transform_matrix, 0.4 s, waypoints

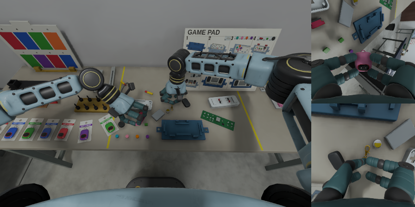R 486 -84 796, -12 0 -99, -8 100 1, 0, tips 2 2 132, 19 13 106, -19 13 106, -19 -13 106. L 340 49 877, -30 -64 -71, -30 -64 71, 22, tips 18 19 107, 19 -19 107, -19 -17 106, -19 17 106. Base. Head 0 56. Camera 124 1 1324, 56 0 -83, 0 -100 0
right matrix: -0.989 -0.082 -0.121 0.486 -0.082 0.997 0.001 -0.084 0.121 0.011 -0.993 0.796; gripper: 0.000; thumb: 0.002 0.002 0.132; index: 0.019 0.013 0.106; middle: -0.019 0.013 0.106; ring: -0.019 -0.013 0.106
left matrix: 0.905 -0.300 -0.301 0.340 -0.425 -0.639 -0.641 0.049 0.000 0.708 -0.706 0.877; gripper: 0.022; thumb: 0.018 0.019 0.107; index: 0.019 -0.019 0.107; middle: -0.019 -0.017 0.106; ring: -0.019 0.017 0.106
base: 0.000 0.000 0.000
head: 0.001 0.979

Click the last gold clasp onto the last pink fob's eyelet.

right matrix: -0.951 -0.294 -0.094 0.513 -0.296 0.955 0.003 -0.071 0.089 0.031 -0.996 0.794; thumb: 0.001 -0.001 0.132
left matrix: 0.905 -0.300 -0.301 0.341 -0.425 -0.639 -0.641 0.049 0.000 0.708 -0.706 0.877; gripper: 0.007; thumb: 0.018 0.009 0.099; index: 0.019 -0.002 0.094; middle: -0.019 -0.002 0.095; ring: -0.019 0.003 0.095
head: -0.001 0.977
